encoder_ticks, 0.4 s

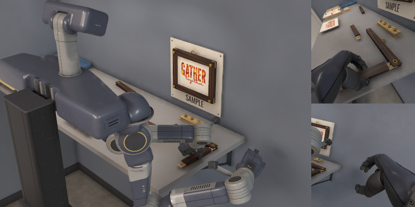R joints 31 11 22 99 73 -83 -45, 471 -336 1061, 54 50 -68, 79 -1 62, 44, tips 15 17 124, 23 76 125, 6 77 125, -10 41 66, -22 39 59. L joints -45 51 -3 40 -39 -102 137, 539 -54 939, 38 -1 -93, -4 -100 0, 23, tips 14 -26 125, 24 -64 125, 6 -64 126, -10 -43 56, -22 -42 51. Torso joints 689. Base. Camera -607 -1062 1964, 60 65 -46, 73 -69 -3
2406,2168,2304,3179,2874,1107,1532,44,15,17,124,23,76,125,6,77,125,-10,41,66,-22,39,59,1536,2625,2018,2501,1603,883,3611,23,14,-26,125,24,-64,125,6,-64,126,-10,-43,56,-22,-42,51,689,0,0,2048

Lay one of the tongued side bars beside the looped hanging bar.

2406,2168,2304,3180,2874,1107,1532,44,15,17,124,23,76,125,6,77,125,-10,41,66,-21,39,59,1546,2654,2019,2448,1604,910,3617,8,15,-41,121,23,-58,124,6,-55,123,-11,-42,56,-21,-42,51,689,0,0,2048
